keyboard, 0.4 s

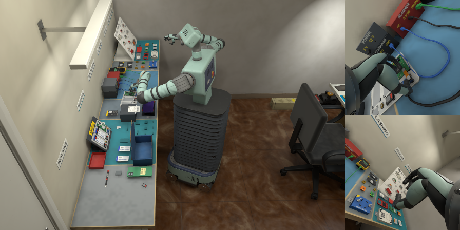R -44 1181 2274, -50 83 26, -82 -55 16, 19, tips 14 17 91, 14 61 92, 6 37 62. L -311 1439 1900, -1 100 -1, 100 1 -9, 21, tips 13 -16 91, 15 -60 92, 5 -38 52. Base. Camera 1450, 0 66 75, 100 0 0

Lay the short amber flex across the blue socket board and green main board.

L> f1 s1 e2 x15
